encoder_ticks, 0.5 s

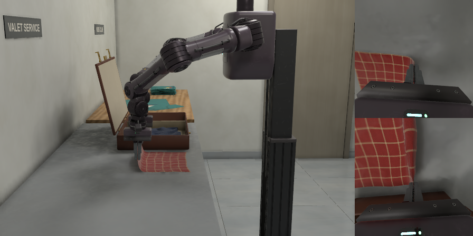R joints 78 18 -112 71 -60 -5 53, 518 -96 66, 4 0 -100, 100 3 4, 2. L joints 77 27 -111 77 -60 -7 53, 507 147 65, 3 0 -100, 100 3 3, 2. Torso joints 857. Base. Camera 333 1733 571, 1 -98 -21, -100 0 0
2931,2251,771,2858,1363,1991,2650,2,2926,2352,783,2928,1367,1966,2650,2,857,0,0,2048

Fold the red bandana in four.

2961,2334,790,3047,1344,1902,2731,0,2954,2430,796,3104,1344,1880,2726,1,857,0,0,2048
